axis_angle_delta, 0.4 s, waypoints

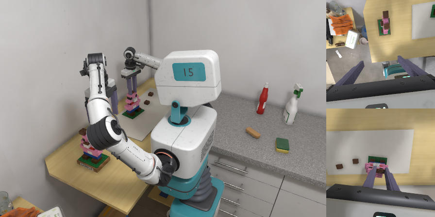R 552 -353 194, 1 0 -100, 18 98 0, 31. L 331 173 379, 0 0 -100, 0 -100 0, 128. Base. Camera -286 838 1004, 39 -74 -55, -89 -46 0

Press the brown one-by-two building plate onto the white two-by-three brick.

right position: -0.8 -2.1 -4.0; rotation: -0.10 0.20 0.98 2.3; gripper: 2.1
left position: 0.0 0.0 0.0; rotation: 0.94 -0.35 0.00 0.1
base: 0.0 0.0 0.0
